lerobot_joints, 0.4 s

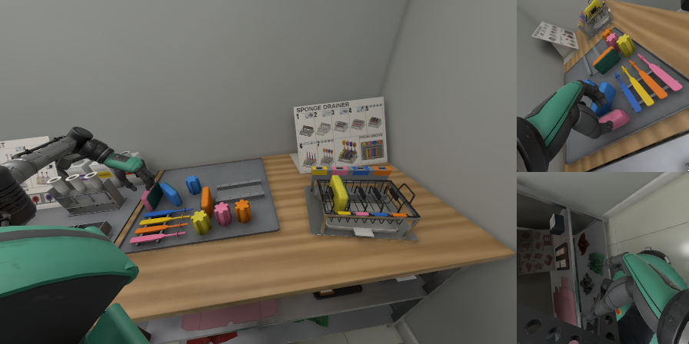R joints -52 5 13 80 139 -52 -28, 73 -222 583, 55 83 -9, 57 -45 -69, 96, tips 15 -12 123, 21 106 124, 4 106 125, -13 107 122, -28 104 102. L joints 81 93 -81 43 134 -92 -103, 312 693 912, 1 0 -100, -62 78 0, 36, tips 15 -21 124, 24 -72 125, 7 -73 126, -9 -40 66, -22 -39 59. Torso joints 220. Base. Head 32 28. Camera 145 49 1286, 67 47 -58, 52 -85 -8
{"right_j1.pos": -52.2, "right_j2.pos": 5.3, "right_j3.pos": 12.9, "right_j4.pos": 80.4, "right_j5.pos": 138.6, "right_j6.pos": -52.2, "right_j7.pos": -28.0, "right_grip.pos": 100, "right_thumb_x.pos": 15.0, "right_thumb_y.pos": -12.1, "right_thumb_z.pos": 123.0, "right_index_x.pos": 21.1, "right_index_y.pos": 105.7, "right_index_z.pos": 124.2, "right_middle_x.pos": 4.0, "right_middle_y.pos": 106.4, "right_middle_z.pos": 125.3, "right_ring_x.pos": -12.5, "right_ring_y.pos": 106.7, "right_ring_z.pos": 121.6, "right_little_x.pos": -28.2, "right_little_y.pos": 104.4, "right_little_z.pos": 102.2, "left_j1.pos": 80.5, "left_j2.pos": 92.7, "left_j3.pos": -81.0, "left_j4.pos": 42.9, "left_j5.pos": 133.7, "left_j6.pos": -92.1, "left_j7.pos": -102.9, "left_grip.pos": 38, "left_thumb_x.pos": 14.6, "left_thumb_y.pos": -21.2, "left_thumb_z.pos": 124.2, "left_index_x.pos": 23.5, "left_index_y.pos": -72.1, "left_index_z.pos": 125.4, "left_middle_x.pos": 6.7, "left_middle_y.pos": -72.5, "left_middle_z.pos": 125.6, "left_ring_x.pos": -9.5, "left_ring_y.pos": -40.4, "left_ring_z.pos": 65.6, "left_little_x.pos": -21.7, "left_little_y.pos": -39.3, "left_little_z.pos": 59.2, "t1.pos": 219.9, "forward.pos": 0.0, "left.pos": 0.0, "turn_left.pos": 0.0, "pan.pos": 32.1, "tilt.pos": 28.0}

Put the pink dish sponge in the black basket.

{"right_j1.pos": -52.2, "right_j2.pos": 5.3, "right_j3.pos": 12.9, "right_j4.pos": 80.3, "right_j5.pos": 138.6, "right_j6.pos": -52.3, "right_j7.pos": -28.0, "right_grip.pos": 100, "right_thumb_x.pos": 14.9, "right_thumb_y.pos": -12.0, "right_thumb_z.pos": 123.1, "right_index_x.pos": 21.1, "right_index_y.pos": 105.6, "right_index_z.pos": 124.3, "right_middle_x.pos": 3.9, "right_middle_y.pos": 106.3, "right_middle_z.pos": 125.3, "right_ring_x.pos": -12.6, "right_ring_y.pos": 106.7, "right_ring_z.pos": 121.6, "right_little_x.pos": -28.2, "right_little_y.pos": 104.3, "right_little_z.pos": 102.2, "left_j1.pos": 76.9, "left_j2.pos": 89.4, "left_j3.pos": -83.8, "left_j4.pos": 38.7, "left_j5.pos": 137.7, "left_j6.pos": -89.9, "left_j7.pos": -106.5, "left_grip.pos": 40, "left_thumb_x.pos": 14.6, "left_thumb_y.pos": -20.2, "left_thumb_z.pos": 124.3, "left_index_x.pos": 23.5, "left_index_y.pos": -72.6, "left_index_z.pos": 125.4, "left_middle_x.pos": 6.7, "left_middle_y.pos": -73.5, "left_middle_z.pos": 125.6, "left_ring_x.pos": -9.5, "left_ring_y.pos": -40.5, "left_ring_z.pos": 65.6, "left_little_x.pos": -20.8, "left_little_y.pos": -39.5, "left_little_z.pos": 59.5, "t1.pos": 219.9, "forward.pos": 0.0, "left.pos": 0.1, "turn_left.pos": 0.0, "pan.pos": 31.9, "tilt.pos": 28.0}
